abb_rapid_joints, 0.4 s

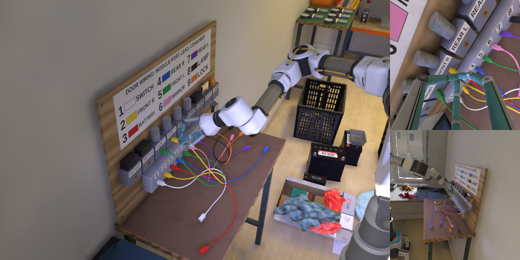R joints 79 39 -106 110 21 -72 -82, 711 -131 215, 75 -9 -65, -65 7 -76, 0, tips 0 3 196, 3 8 200, -4 7 199. Torso joints 434. Base. Camera 269 869 1025, 29 -76 -58, -93 -36 0
MoveAbsJ [79.0,39.4,-105.5,110.3,21.1,-72.4,-82.1], vmax, fine, tool0;
g_MoveTo 0.2;
Set_thumb [0.0,3.0,195.7];
Set_index [2.5,7.8,199.7];
Set_middle [-3.9,7.4,199.5];
Set_torso [434.3];
Set_base [0.0,0.0,0.0];

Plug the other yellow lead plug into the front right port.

MoveAbsJ [80.0,41.0,-105.1,114.2,21.3,-73.9,-82.5], vmax, fine, tool0;
g_MoveTo 1.2;
Set_thumb [0.0,-13.7,198.9];
Set_index [10.6,6.5,198.3];
Set_middle [-10.6,6.2,198.0];
Set_base [0.1,0.0,0.0];
